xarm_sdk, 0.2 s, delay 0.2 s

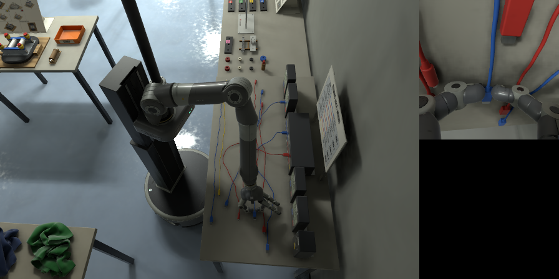R 624 -140 8, 30 -34 -89, 88 46 13, 7, tips 0 -18 158, 30 120 161, 0 13 160, -30 120 161. Base. Camera 731 -588 1507, -30 42 -86, 89 45 -8
arm.set_servo_cartesian([623.5, -139.8, 8.3, 172.0, 25.8, 114.1])
arm.set_gripper_position(41)
arm.move_thumb(0.0, -17.6, 158.0)
arm.move_index(30.3, 120.2, 161.0)
arm.move_middle(0.0, 13.1, 160.3)
arm.move_ring(-30.3, 120.1, 160.8)
base.move(0.0, 0.0, 0.0)

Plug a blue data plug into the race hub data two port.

arm.set_servo_cartesian([623.4, -140.1, 30.6, 172.0, 25.8, 114.1])
arm.set_gripper_position(0)
arm.move_thumb(0.0, -10.1, 153.0)
arm.move_index(30.3, 107.4, 170.3)
arm.move_middle(0.0, -0.4, 152.3)
arm.move_ring(-30.3, 107.7, 169.9)
base.move(-0.1, 0.0, 0.0)
